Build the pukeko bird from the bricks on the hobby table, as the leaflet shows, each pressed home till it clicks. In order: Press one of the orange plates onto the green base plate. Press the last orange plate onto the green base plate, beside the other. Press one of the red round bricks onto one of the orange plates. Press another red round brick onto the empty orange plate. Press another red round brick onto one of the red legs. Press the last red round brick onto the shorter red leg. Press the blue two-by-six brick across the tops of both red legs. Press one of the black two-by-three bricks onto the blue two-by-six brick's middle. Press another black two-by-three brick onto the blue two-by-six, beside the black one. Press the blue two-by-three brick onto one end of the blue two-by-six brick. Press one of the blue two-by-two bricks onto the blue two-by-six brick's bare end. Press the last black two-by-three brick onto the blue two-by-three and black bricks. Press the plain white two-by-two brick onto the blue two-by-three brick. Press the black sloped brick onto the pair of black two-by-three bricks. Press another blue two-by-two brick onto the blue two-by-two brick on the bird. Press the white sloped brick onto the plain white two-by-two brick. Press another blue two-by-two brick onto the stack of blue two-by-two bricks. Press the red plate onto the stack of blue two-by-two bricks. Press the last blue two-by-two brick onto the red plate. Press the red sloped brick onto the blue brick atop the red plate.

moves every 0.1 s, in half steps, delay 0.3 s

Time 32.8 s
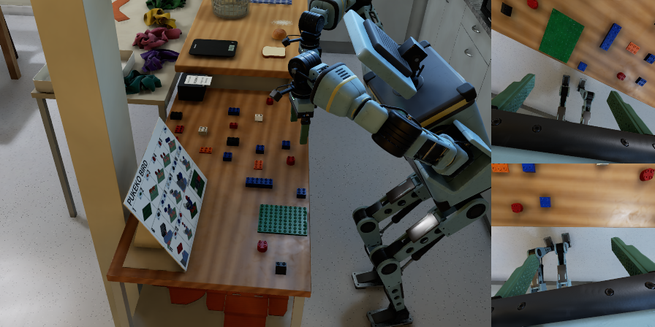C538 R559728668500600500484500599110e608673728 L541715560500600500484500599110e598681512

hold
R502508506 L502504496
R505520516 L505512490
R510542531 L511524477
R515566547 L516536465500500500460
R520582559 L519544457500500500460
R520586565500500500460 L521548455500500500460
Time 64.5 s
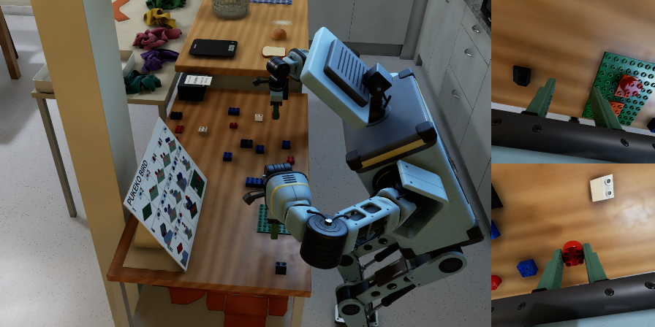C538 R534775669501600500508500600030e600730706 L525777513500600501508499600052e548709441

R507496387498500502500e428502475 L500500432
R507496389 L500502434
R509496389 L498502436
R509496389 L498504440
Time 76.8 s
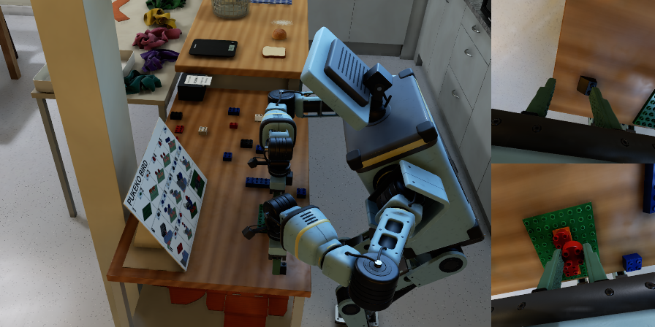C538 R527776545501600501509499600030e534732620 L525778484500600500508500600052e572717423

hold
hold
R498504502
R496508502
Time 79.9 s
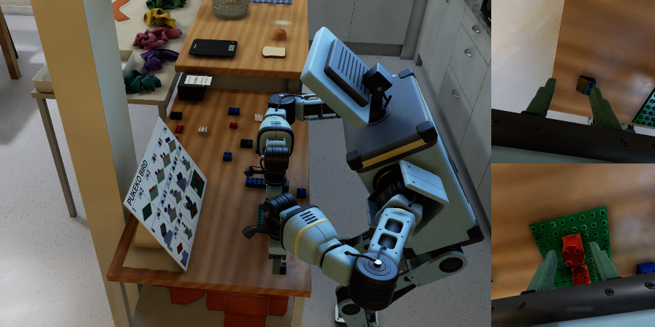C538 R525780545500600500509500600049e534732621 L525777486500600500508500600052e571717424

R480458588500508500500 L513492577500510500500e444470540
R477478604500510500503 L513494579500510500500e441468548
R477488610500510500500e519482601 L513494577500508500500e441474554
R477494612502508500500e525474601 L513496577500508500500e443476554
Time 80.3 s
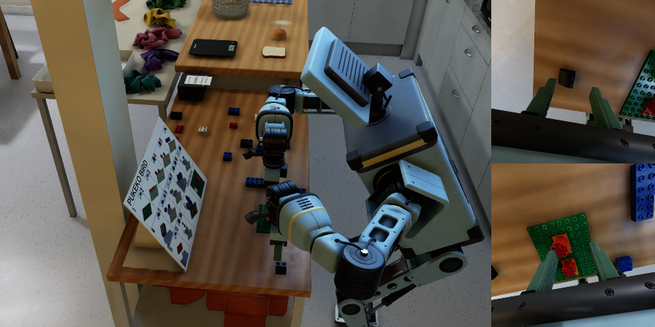C538 R523769554500600500512500599049e533728627 L527775497500600500514500599052e564714428

R477496610502508500500e530484596 L513496577500510500500e444478560
R477502610500510498500e536498592 L513496579500510500500e446478564
R477504610500510498500 L513496577500508500500e450480567
R477506612502510500500 L513496579502508500500e454482569
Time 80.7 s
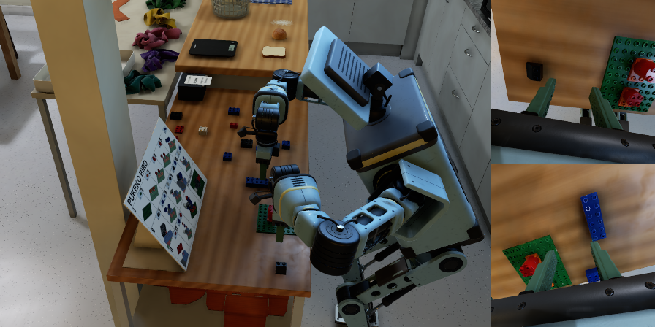C538 R518767578500600500518500598052e537724648 L529774514500600500520500598052e551708439

R477506610502510500500 L513496577502508500500
R477508610500510500500 L513498577500510500500
R477510610500510500500 L513500579500510500500
R477512610500508500500 L513500579500508500500
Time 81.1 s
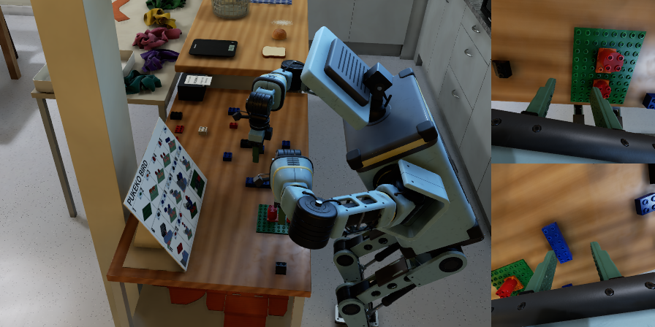C538 R513768602500600500526500597052e546724667 L532773531500600500527500596052e540703454

R477512610502508500500 L513498577502508500500e475490580
R477512608502510500500 L513500575502510500500e481488579
R479512608500510500500 L513502577500510500500e481498579
R479514608500510500500 L513502577500508500500e485502583
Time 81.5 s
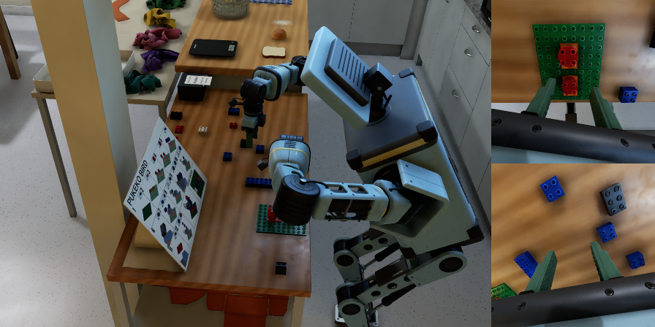C538 R508770625500600500532500595052e556727681 L535773548500600499533500594052e532702471

R477514610500510500500 L513504577500508500500
R477514610502510500500 L513504577502510500500
R477514608502508500500e527496518 L513506577502510500500
R479516602500508500500 L513510573500508500500
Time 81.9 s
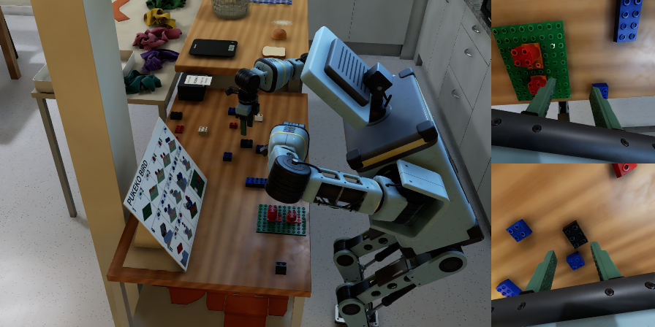C538 R503773648500600500539500592052e566728690 L538773565500600499539500592052e528700488

R482514595500510500500 L512514567500508500500
R485512575502510500500 L507514552500508500500
R489508549502506502500 L504514530502506502500
R494504524500504502500 L501512514502504502500e503500516
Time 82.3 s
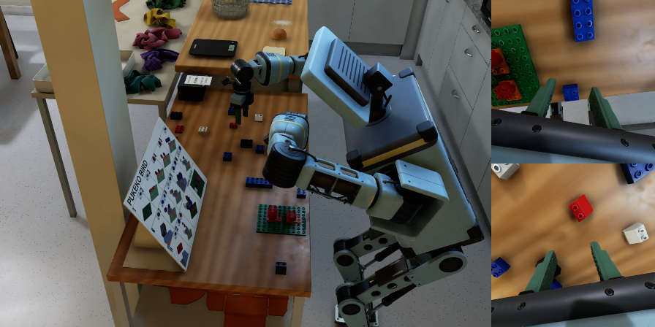C538 R499776671501600499545500589052e571728694 L541775581501600499545500589052e527703505

hold
R500500502
R500500500502500500500 L500500498
hold
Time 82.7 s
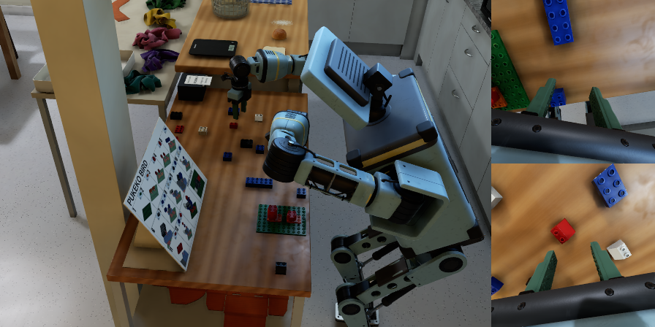C538 R497777681500600499549501587052e572729694 L542778587500600500549500587052e528705513

hold
R500500500 B501498503
B503494511
B506487523
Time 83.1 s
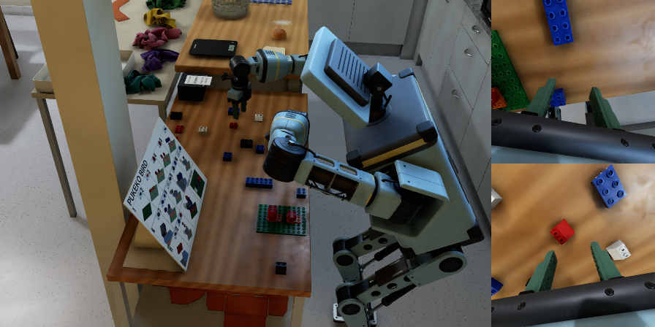C538 R497777681500600500549500587052e572729694 L542778587500600500549500587052e528704513

B509480536
B513474546
B515470554
B517468558
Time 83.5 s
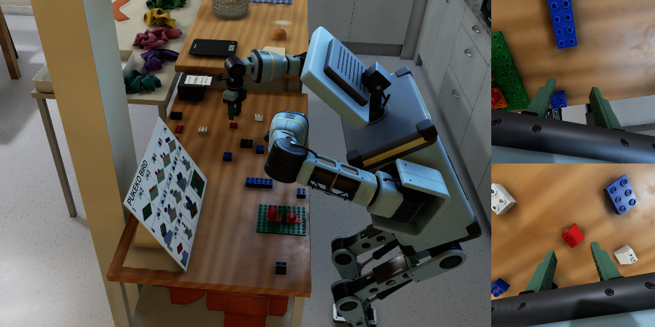C538 R487777677500600500544500590052e562729696 L538778586500600500543500590052e529704512

B517467561
B517467560
B516469558
B515472552
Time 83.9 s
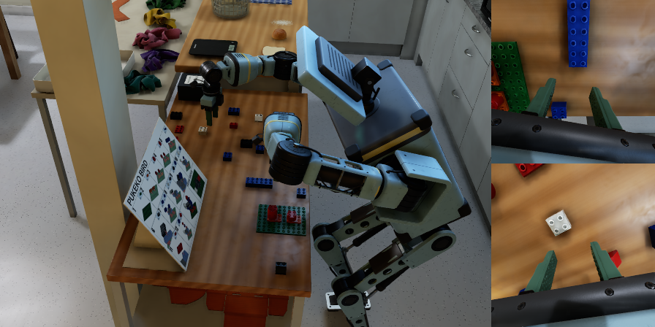C538 R463777665500600500528500596052e533729696 L529778584500600500528500596052e532704509

B513476544
B509481534
L502500500 B506488522
B502495509
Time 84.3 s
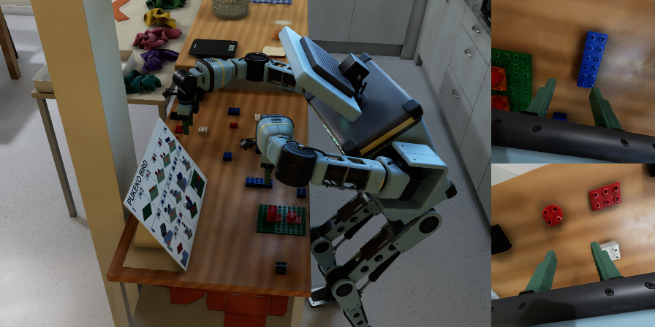C538 R445777652500600500514500599052e513729692 L521778581500600500514500599052e535704507

hold
hold
hold
hold
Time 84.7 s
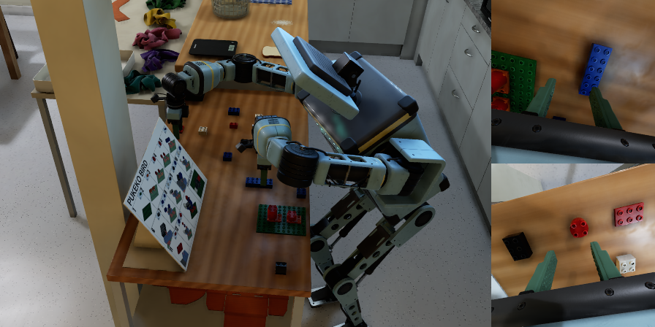C538 R438778646500600500509500600052e501729689 L518778579500600500508500600052e536704507

R483506511 L489506523
R467512522 L481514543500500498500
R471524520 L483528541
R485532511 L490534525
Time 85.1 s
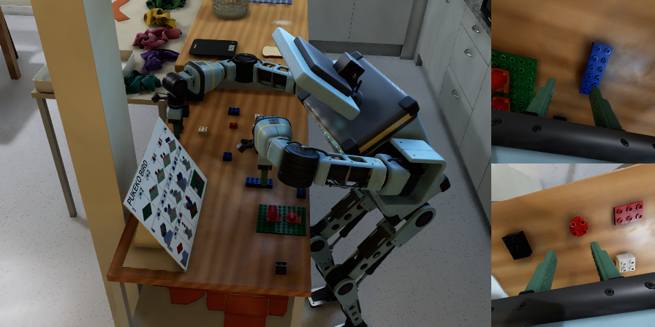C538 R437778647500600500509500600052e501729689 L518778581500600500508500600052e536705508

R494522502 L497524510
hold
hold
hold
